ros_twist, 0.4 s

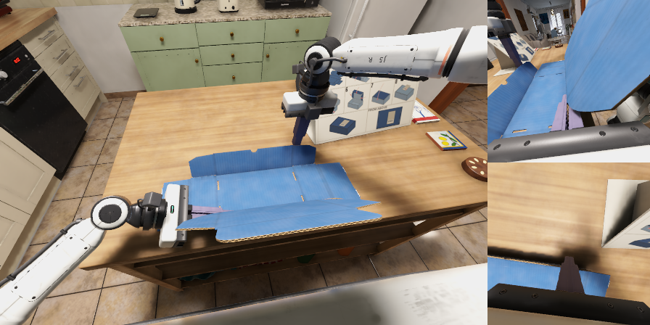R 547 -244 922, 0 0 -100, 0 -100 0, 0. L 340 -14 893, 0 -90 -43, -100 1 -1, 2. Base. Head -9 52. Camera 144 -12 1359, 62 -9 -78, -15 -99 0

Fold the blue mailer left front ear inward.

right_twist: {linear: {x: 0.008, y: -0.060, z: -0.021}, angular: {x: 0.00, y: 0.00, z: 0.00}}
right_gripper: {position: 0.000}
left_twist: {linear: {x: 0.000, y: 0.000, z: 0.000}, angular: {x: 0.00, y: 0.00, z: 0.00}}
left_gripper: {position: 0.000}
cmd_vel: {linear: {x: 0.000, y: 0.000}, angular: {z: 0.000}}
head: {pan: 0.00, tilt: 0.00}
